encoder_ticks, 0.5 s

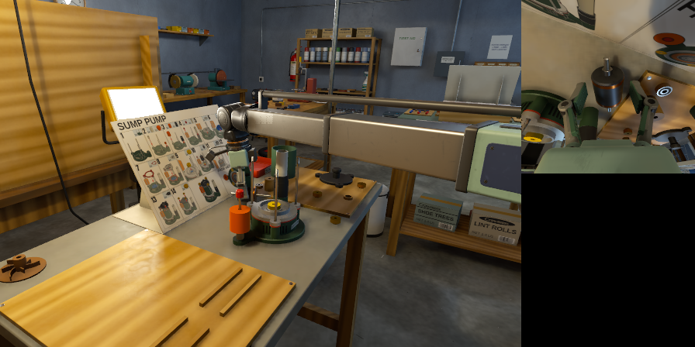R joints 18 88 236 236 -6 -95 -41, 898 -310 26, -16 -7 -99, 38 -92 0, 68. Torso joints 666. Base. Camera 372 487 406, 49 -81 -32, -86 -52 2
2258,3047,236,236,1975,966,1580,68,666,0,0,2048

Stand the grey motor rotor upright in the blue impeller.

2258,3037,237,236,1975,975,1581,32,666,0,0,2048
